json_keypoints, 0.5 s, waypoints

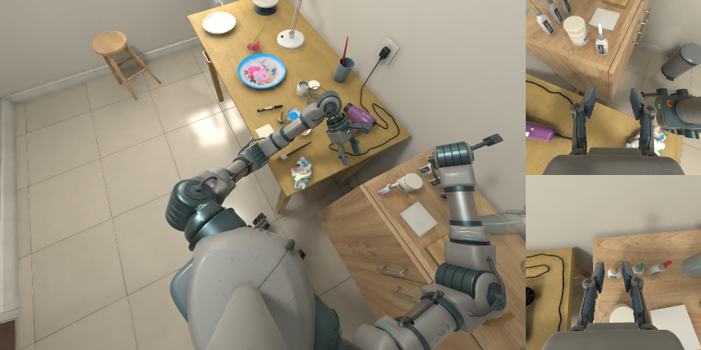R 760 -236 148, 69 -31 -66, -41 -91 0, 30. L 549 17 124, 0 -74 -68, -100 0 0, 56. Base. Camera 104 38 738, 26 25 -93, 69 -72 0
{"right": {"points": [678.0, -199.7, 227.1, 770.4, -213.6, 147.8, 750.2, -259.2, 147.9]}, "left": {"points": [549.1, 105.2, 204.6, 510.9, 16.7, 123.6, 586.9, 16.5, 123.6]}, "base": [0.0, 0.0, 0.000]}

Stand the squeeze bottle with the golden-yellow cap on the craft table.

{"right": {"points": [684.8, -203.0, 185.1, 777.5, -217.9, 106.3, 757.3, -263.5, 106.9]}, "left": {"points": [533.1, 154.2, 215.6, 494.8, 65.7, 134.7, 570.9, 65.5, 134.6]}, "base": [-0.1, 0.1, 0.000]}
